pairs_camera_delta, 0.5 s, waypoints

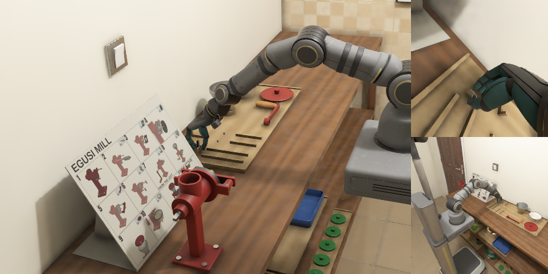R -23 29 1808, 7 88 48, -91 -14 39, 20, tips 13 23 104, 17 56 105, 3 56 105. Base. Camera 909, -8 -88 -47

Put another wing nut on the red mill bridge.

position x=+3 y=+4 z=+5 rotation rx=-0.1 ry=+0.1 rz=+0.3 grip=+1 thumb thumb_x=+0 thumb_y=+0 thumb_z=+0 index index_x=+0 index_y=+0 index_z=+0 middle middle_x=+0 middle_y=+0 middle_z=+0 | base forward=+0 left=+1 turn_left=+0.0
